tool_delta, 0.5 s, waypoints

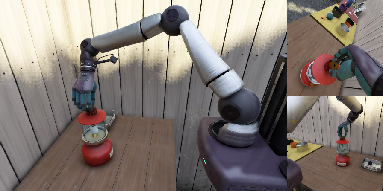R -210 363 608, 0 100 0, -6 0 -100, 25, tips 15 28 124, 21 68 126, 4 68 125, -13 66 122, -28 69 110. Base. Camera 1457, 0 46 89, 100 -1 0

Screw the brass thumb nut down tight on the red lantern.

R501501501500500546482t503534485i499479493m501489496r500494500l501494500
